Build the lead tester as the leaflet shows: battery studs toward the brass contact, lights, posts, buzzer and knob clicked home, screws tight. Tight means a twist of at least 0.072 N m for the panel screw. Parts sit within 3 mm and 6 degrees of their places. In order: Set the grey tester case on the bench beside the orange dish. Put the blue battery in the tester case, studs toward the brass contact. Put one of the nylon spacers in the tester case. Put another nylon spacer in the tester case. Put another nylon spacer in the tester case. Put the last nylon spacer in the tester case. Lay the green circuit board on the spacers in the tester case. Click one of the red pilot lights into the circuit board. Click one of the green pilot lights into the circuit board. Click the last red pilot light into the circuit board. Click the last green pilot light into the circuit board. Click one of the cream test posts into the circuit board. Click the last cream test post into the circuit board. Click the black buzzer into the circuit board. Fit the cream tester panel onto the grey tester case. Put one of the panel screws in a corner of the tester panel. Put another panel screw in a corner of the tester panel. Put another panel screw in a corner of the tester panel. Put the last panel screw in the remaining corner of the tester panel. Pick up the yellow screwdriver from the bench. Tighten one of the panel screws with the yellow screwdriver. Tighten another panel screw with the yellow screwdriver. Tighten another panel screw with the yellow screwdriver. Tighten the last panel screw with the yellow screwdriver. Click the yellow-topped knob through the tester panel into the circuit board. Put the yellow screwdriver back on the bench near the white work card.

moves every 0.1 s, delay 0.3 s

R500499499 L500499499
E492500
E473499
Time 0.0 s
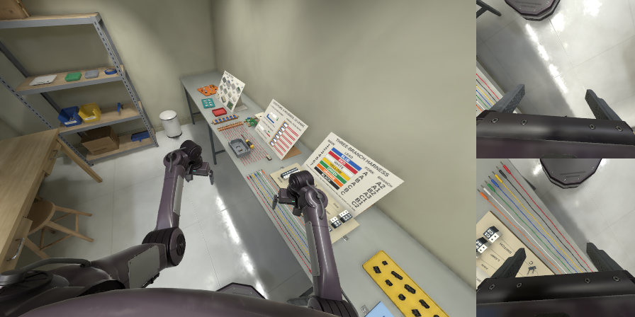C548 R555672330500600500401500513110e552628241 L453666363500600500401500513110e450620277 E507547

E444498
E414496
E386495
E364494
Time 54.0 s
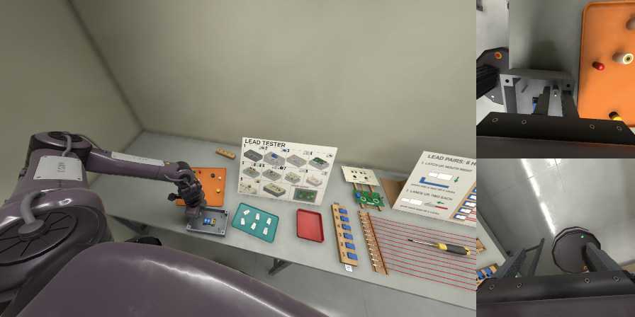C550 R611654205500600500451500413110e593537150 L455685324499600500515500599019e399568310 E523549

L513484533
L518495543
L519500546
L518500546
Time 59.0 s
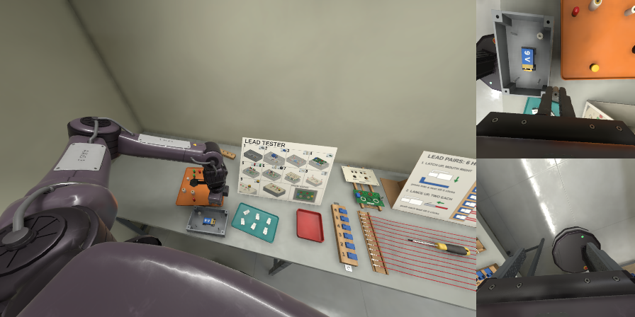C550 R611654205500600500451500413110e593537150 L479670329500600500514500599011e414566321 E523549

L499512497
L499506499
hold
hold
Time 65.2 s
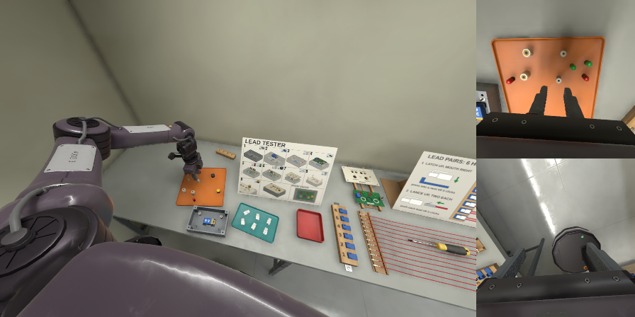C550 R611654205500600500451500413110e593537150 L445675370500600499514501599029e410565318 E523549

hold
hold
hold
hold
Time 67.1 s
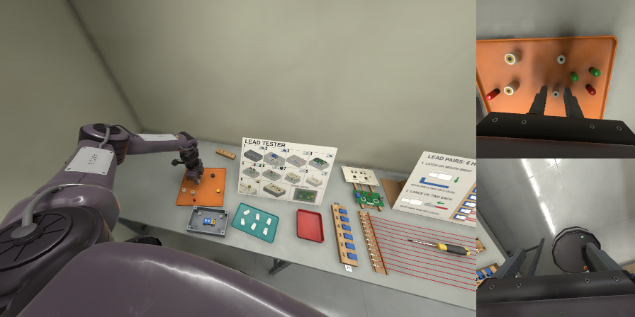C550 R611654204500600500451500413110e593537150 L445688371500600500515500599029e416571320 E523549

hold
hold
L499499499
hold
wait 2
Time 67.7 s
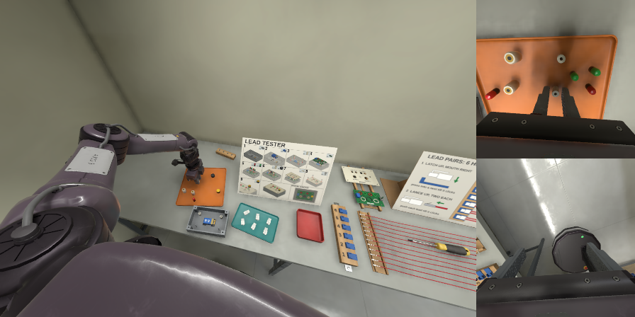C550 R611654204500600500451500413110e593537150 L445688371500600500515500599014e416571321 E523549

L500495499
L500489499
L499481499
L499473499
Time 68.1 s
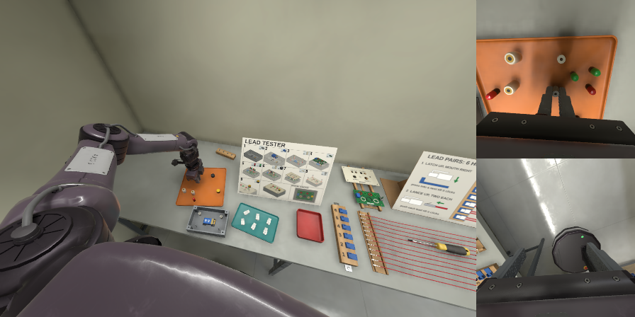C550 R611654204500600500451500413110e593537150 L445688371500600500515500599011e416571320 E523549

L502465494
L507463486
L513476472
L520491460
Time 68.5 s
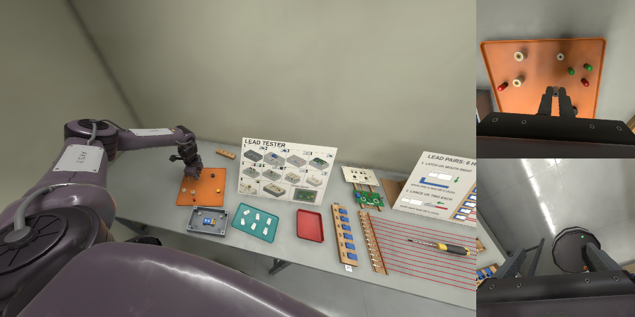C550 R611654204500600500451500413110e593537150 L445676370500600501515499599011e410565318 E523549

L522499455
L523501455
L523500455e497499498
L522500455
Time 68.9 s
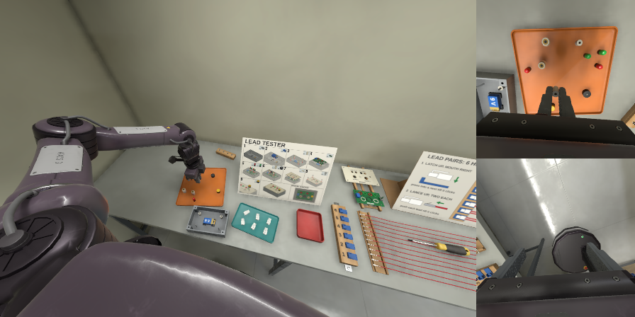C550 R611654205500600500451500413110e593537150 L452669357499600501515499599011e404563315 E523549

L522500455
L522500455
L523500455
L522500456
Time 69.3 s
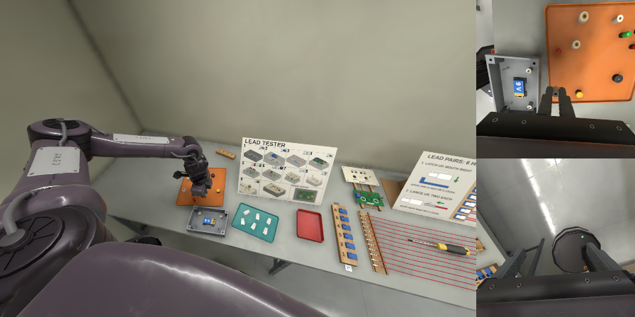C550 R611654205500600500451500413110e593537150 L462670337499600501515499599011e402563314 E523549

L521500457
L519501462e517507511
L513509472
L508515482
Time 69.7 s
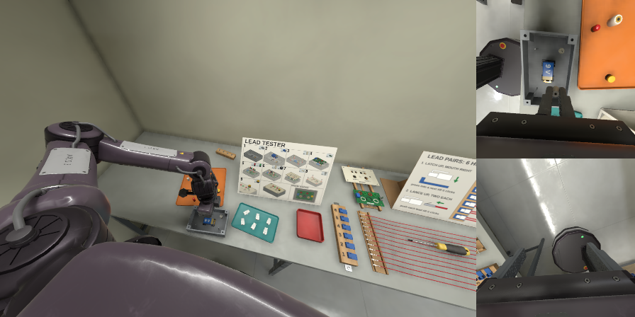C550 R611654205500600500451500413110e593537150 L472670318500600501515499599011e406566316 E523549

L503515491
L499511497
L499506500
hold
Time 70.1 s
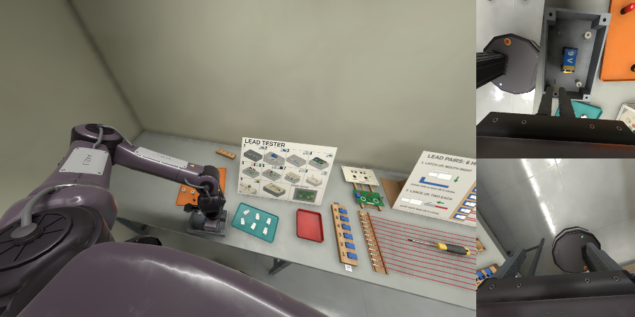C550 R611654205500600500451500413110e593537150 L478674307499600500515500599011e413570319 E523549

hold
L499499499
hold
L499502500
L500505500500499499500
L500505499
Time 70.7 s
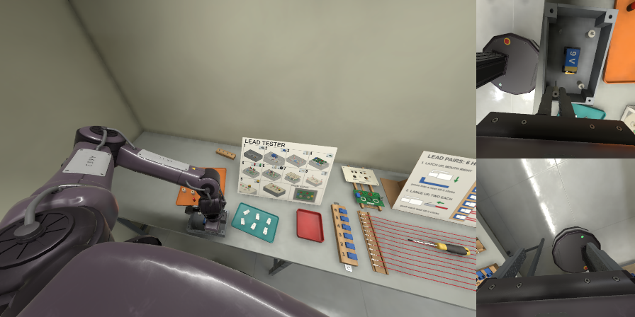C550 R611654205500600500451500413110e593537150 L478676306500600500515500599011e413572319 E523549

L499505499
L499505499
L499505499
L499505500
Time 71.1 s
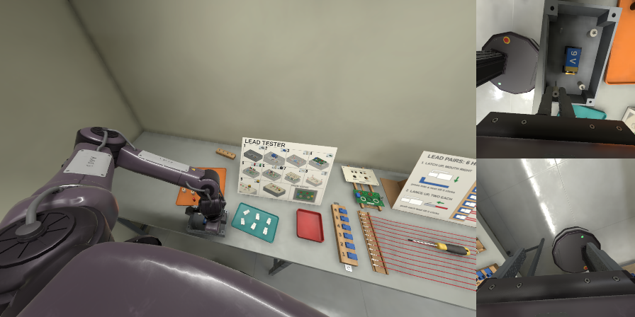C550 R611654205500600500451500413110e593537150 L478678306500600500514500599011e413573319 E523549

L499505500
L499505499
L499506499
L499506499
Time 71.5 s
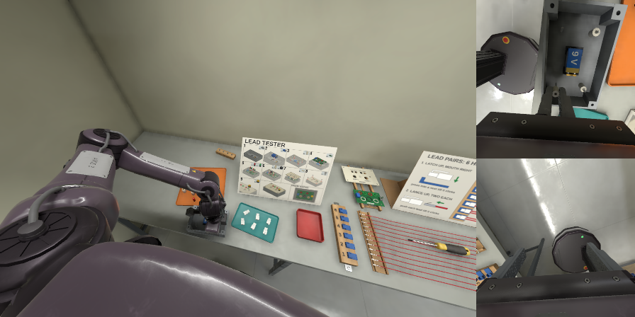C550 R611654205500600500451500413110e593537150 L478680307500600500514500599011e414574319 E523549

L499505499
L499505499
L499505499
L499505499
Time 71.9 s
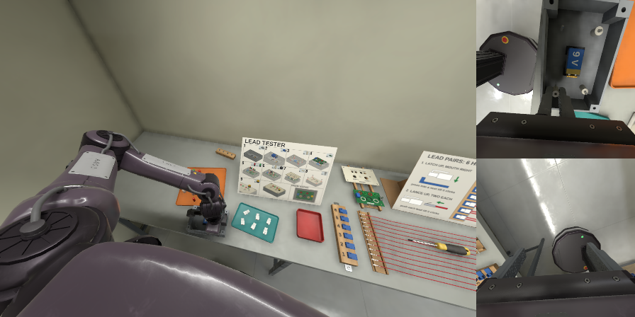C550 R611654205500600500451500413110e593537150 L478683306500600500514500599011e414575319 E523549

L499505499
L499505499
L499504499
hold
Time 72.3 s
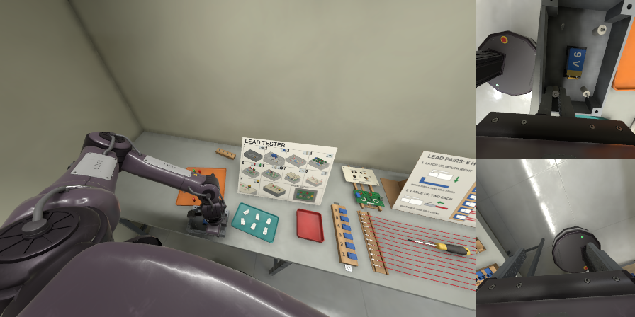C550 R611654205500600500451500413110e593537150 L478685306500600500514500599011e415576319 E523549

hold
L499500499500500500514
L499500499500500500508
hold
